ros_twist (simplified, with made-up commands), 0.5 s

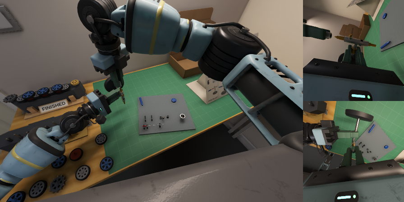R 519 39 1057, 0 1 -100, 74 -67 0, 13. L 547 52 978, 56 -83 0, 0 0 -100, 13. Base. Head -11 50. Camera 173 -15 1343, 62 -13 -77, -20 -98 0

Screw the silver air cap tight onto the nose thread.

right_twist: {linear: {x: 0.001, y: 0.001, z: -0.030}, angular: {x: 0.00, y: 0.00, z: 0.00}}
right_gripper: {position: 0.010}
left_twist: {linear: {x: 0.000, y: 0.000, z: 0.000}, angular: {x: 0.00, y: 0.00, z: 0.00}}
left_gripper: {position: 0.000}
cmd_vel: {linear: {x: 0.000, y: 0.000}, angular: {z: 0.000}}
head: {pan: 0.00, tilt: 0.00}
